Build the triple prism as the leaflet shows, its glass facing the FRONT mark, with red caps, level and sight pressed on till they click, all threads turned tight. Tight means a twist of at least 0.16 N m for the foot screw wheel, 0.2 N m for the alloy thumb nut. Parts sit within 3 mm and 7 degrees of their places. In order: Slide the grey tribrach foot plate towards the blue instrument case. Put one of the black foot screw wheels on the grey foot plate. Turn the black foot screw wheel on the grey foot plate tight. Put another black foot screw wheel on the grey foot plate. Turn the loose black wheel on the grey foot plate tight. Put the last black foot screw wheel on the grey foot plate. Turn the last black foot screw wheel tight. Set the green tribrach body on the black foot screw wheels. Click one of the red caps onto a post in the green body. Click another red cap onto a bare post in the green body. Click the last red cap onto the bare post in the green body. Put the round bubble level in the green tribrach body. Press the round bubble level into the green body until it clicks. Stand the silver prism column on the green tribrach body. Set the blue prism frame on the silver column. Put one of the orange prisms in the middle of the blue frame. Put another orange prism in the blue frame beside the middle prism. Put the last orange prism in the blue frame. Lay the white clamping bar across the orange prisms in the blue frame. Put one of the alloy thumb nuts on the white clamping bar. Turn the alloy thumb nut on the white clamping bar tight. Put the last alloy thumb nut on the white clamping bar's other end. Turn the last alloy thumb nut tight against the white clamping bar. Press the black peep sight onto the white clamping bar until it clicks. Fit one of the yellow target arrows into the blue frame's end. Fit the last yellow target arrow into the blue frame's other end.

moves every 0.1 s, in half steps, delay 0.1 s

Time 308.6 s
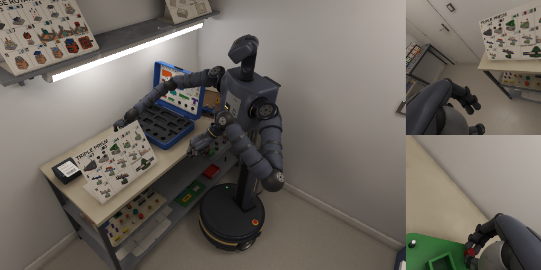C540 R368782591492600500406492534006t514535623i523556624m505556625r490543556l478542551e457701623 L503701459501600500599499516021t515471625i524435625m507435625r490459566l479461560e578699420

hold
Rt500515495i499493498m500492496
Rt500503499i500498499m500498499
Rt500499500i500501500m500501500
Rt500498500i500503500m500503500
Rt500497500i500504500m500504500
Rt500496500i500506500m500507500r500499501l500500501
Rt500494500i500506500m500508500r500498504l501498503
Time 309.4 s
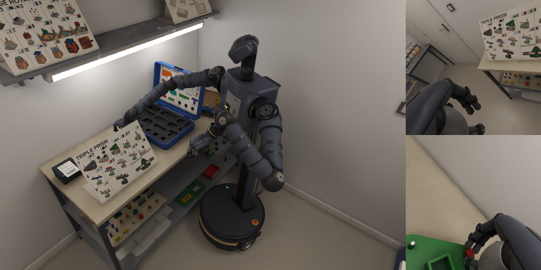C540 R368781591492600500406492534014t515531624i524560625m506559625r490543556l478542551e457701624 L503701459501600500599499516021t515471625i524435625m507435625r490459566l479461560e578698420

Rt500497501i500505501l500499503
Rm501503500r500498506l501498505
Rr500500504l500499503
Rr500500503
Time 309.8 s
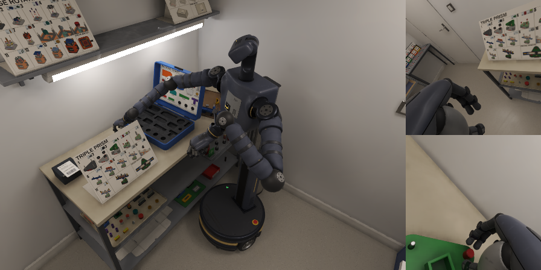C540 R368782591492600500406492534024t515527624i524566626m506566625r490541561l478540556e457701624 L503701459501600500599499516021t515471625i524435625m507435625r490459566l479461560e578698420

Rr500500502l500500502
Rr500500502
Rr500500502
R500494500r500500502l501500502
R500474500
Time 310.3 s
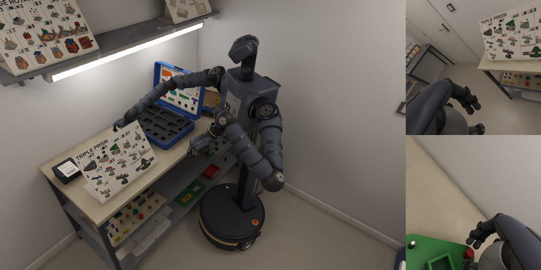C540 R368781591492600500406492534024t515528625i524566626m506566625r490541565l478539559e457701624 L503701459501600500599499516021t515471625i524435625m507435625r490459566l479461560e578698420

R502450501
R505426505499502498500
R513410509t500497500i500503500m500503500
R524400512503502497500
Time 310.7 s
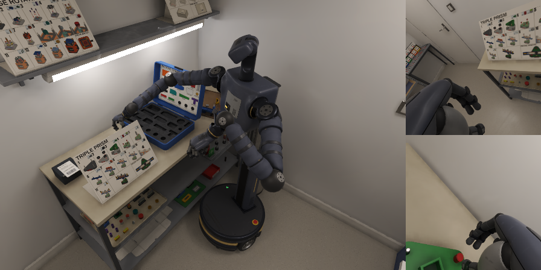C540 R369770592492600500407493535024t515528625i524566626m507566625r490541566l479539560e457696628 L503701459501600500599499516021t515471625i524435625m507435625r490459566l479461560e578698420

R536396517505502496500i500503500
R548390524505502496500
R556388530508502498500
R562390530508502500500
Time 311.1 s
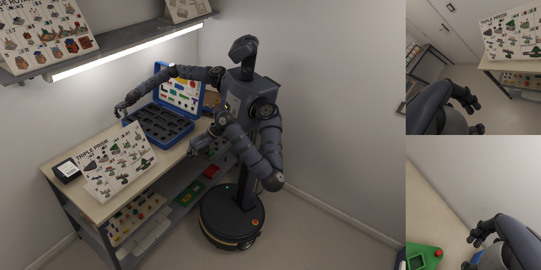C540 R379744597493600504407492536030t514525625i524569626m507569625r490541566l479539560e463684643 L503701459501600500599499516021t515471625i524435625m507435625r490459566l479461560e578698420

R562396530509502502500
R559406527507502504500
R557410526508502506500
R561406531507500509500
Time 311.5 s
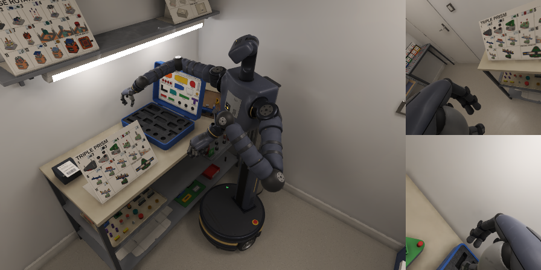C540 R391725603490599509408488537030t514525625i524569626m507569625r490541566l479539560e468679651 L503701459501600500599499516021t515471625i524435625m507435625r490459566l479461560e578698420

R566398536508498512500
R571396538507498519500
R572396542507498525500
R571400545506498528500
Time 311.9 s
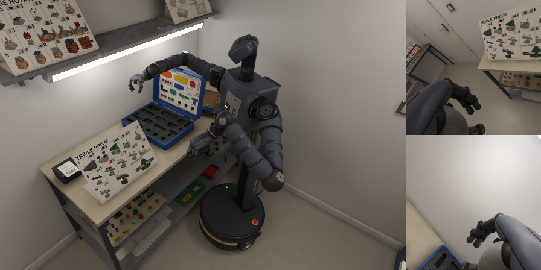C540 R404704610478597514410474535030t514525625i524569626m507569625r490541566l479539560e479675662 L503701459501600500599499516021t515471625i524435625m507435625r490459566l479461560e578698420

R561410541504498528500
R547434533502498522500
R529458521502498516500
R511480509
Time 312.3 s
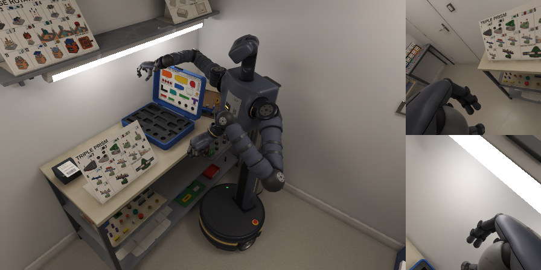C540 R416686619459590516416456532030t514525625i524569626m507569625r490541566l479539560e495674672 L503701459500600500599499516021t515471625i524435625m507435625r490459566l479461560e578698420

hold
hold
hold
B500500499
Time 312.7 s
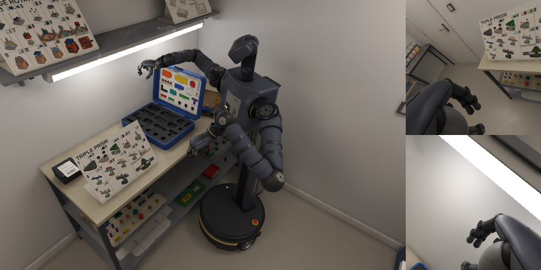C540 R416685619459590516416456532030t514525625i524569626m507569625r490541566l479539560e495674672 L503701459501600500599499516021t515471625i524435625m507435625r490459566l479461560e578698420

R502500501 B500500492
B500500480
L499500502 B500500466
R499502504 B500500454
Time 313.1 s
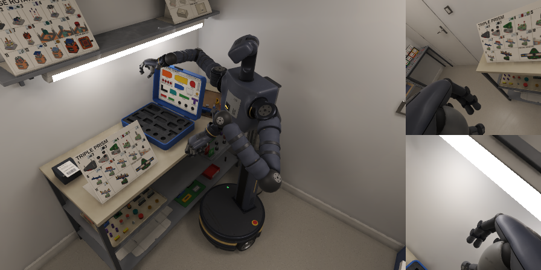C540 R420685627460590519418456536030t514525625i524569626m507569625r490541566l479539560e502674676 L498701463500600500599500511021t515471625i524435625m507435625r490459566l479461560e571699420

B500500444
R502500506 L499498503 B500500436
B500500429
L500500500 B500500424
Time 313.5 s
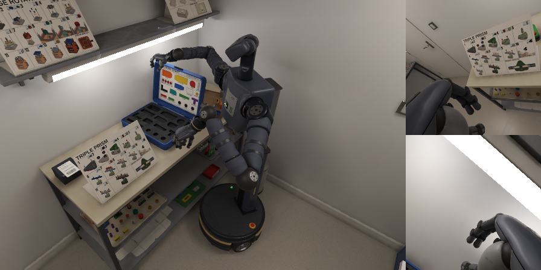C540 R433685651463590525425456549030t514525625i524569626m507569625r490541566l479539560e518674684 L484701476501600500600499495021t515471625i524435625m507435625r490459566l479461560e553699422

R500500500500502500500 B500500422
R501500502 B500500423
B500500425
B500500429
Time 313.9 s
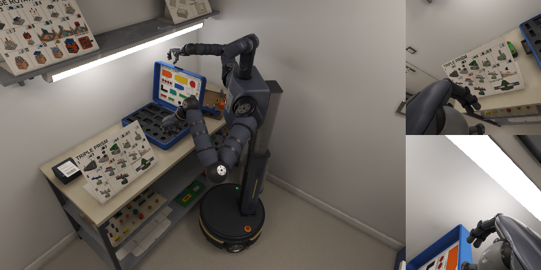C540 R462685684471590533440456567030t514525625i524569626m507569625r490541566l479539560e556674695 L466701502501600500595499470021t515471625i524435625m507435625r490459566l479461560e515699434

R500498497 B500500436
B500500445
B500500455
L500500497 B500500466
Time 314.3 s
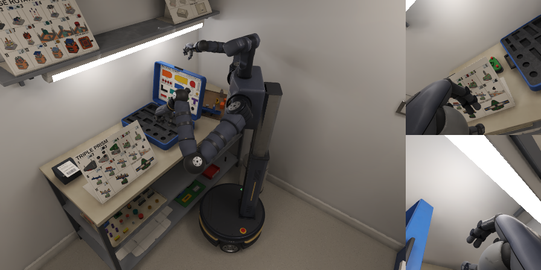C540 R485685701477590538453456576030t514525625i524569626m507569625r490541566l479539560e580673696 L459701521501600500589499454021t515471625i524435625m507435625r490459566l479461560e495699445

R497500498 B500500478
hold
R498500496500498500500 L501500496
hold
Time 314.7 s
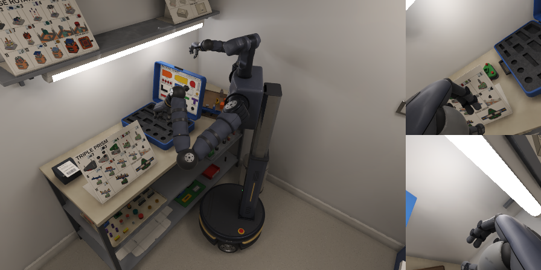C540 R490685704478590539455456578030t514525625i524569626m507569625r490541566l479539560e585673695 L457701525501600500587499451021t515471625i524435625m507435625r490459566l479461560e491698448

hold
hold
hold
hold
